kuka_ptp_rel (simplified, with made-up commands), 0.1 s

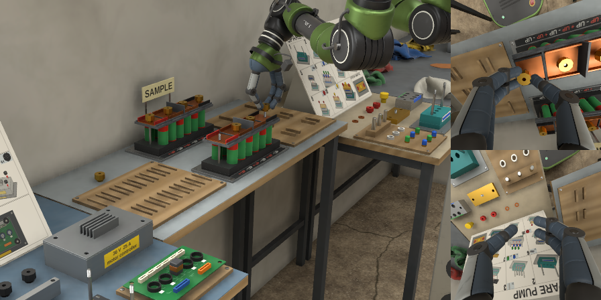R joints 29 -8 122 -40 -103 -112, 328 -439 1058, 0 1 -100, 35 94 1, 26, tips 0 -22 145, 12 21 146, -12 21 147. L joints -42 6 92 -38 -106 -82, 423 0 974, -1 -3 -100, 43 90 -3, 13, tips 0 15 145, 12 -15 147, -12 -16 146. Torso joints 816. Base. Camera -234 1439 1463, 44 -82 -37, -88 -48 2

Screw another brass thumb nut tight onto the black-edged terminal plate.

L: PTP_REL {A1 -0.01, A2 0.00, A3 -0.40, A4 0.07, A5 0.31, A6 0.27}
L: GRIP(0.2)
